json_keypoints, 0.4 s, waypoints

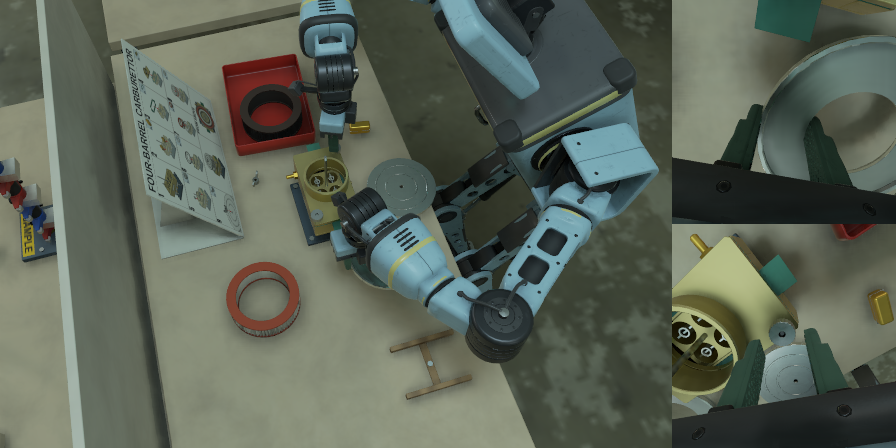R 446 -82 155, 0 0 -100, -41 -91 0, 37. L 473 183 79, 1 0 -100, -100 0 -1, 37. Base. Camera 664 686 1236, -13 -46 -88, -96 28 -1
{"right": {"points": [446.1, -82.5, 275.0, 457.3, -56.0, 155.1, 433.9, -108.0, 155.0]}, "left": {"points": [472.0, 183.4, 199.4, 444.4, 182.9, 79.2, 501.8, 183.1, 79.7]}, "base": [0.0, 0.0, 0.000]}

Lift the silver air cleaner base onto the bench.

{"right": {"points": [446.2, -83.3, 275.0, 457.1, -56.5, 155.1, 433.9, -108.6, 154.9]}, "left": {"points": [470.1, 187.4, 140.3, 446.4, 187.1, 20.2, 494.9, 187.2, 20.4]}, "base": [0.1, -0.1, 0.000]}
